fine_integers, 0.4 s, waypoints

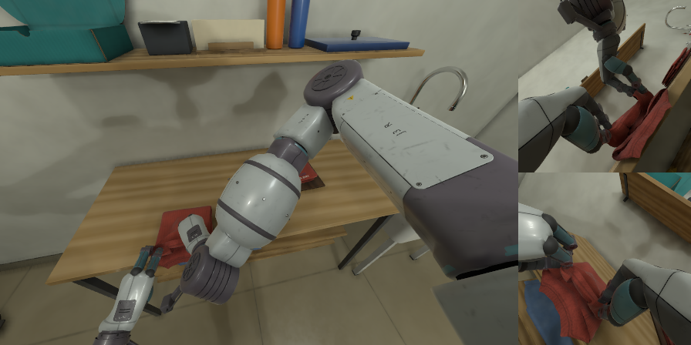R 526 85 63, 37 -4 -93, 88 32 34, 0, tips 19 45 154, 29 62 155, 6 62 153. L 505 223 57, 92 -5 -38, -33 40 -86, 0, tips 23 -52 151, 32 -69 155, 6 -66 153. Base. Camera 217 -23 594, 71 -20 -68, -27 -96 0
52584,8454,6314,16389,22647,2768,0,1942,4454,15358,2946,6243,15484,610,6171,15303,50505,22340,5705,-10964,17326,-7941,0,2292,-5204,15090,3182,-6911,15473,607,-6618,15304,0,0,0

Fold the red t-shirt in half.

52591,8457,6306,16388,22647,2766,3600,2169,2907,15266,2991,8725,15411,616,8606,15407,50503,22356,5707,-10966,17328,-7935,3655,2121,-2855,15352,2978,-8506,15445,599,-8550,15479,1,-17,-2
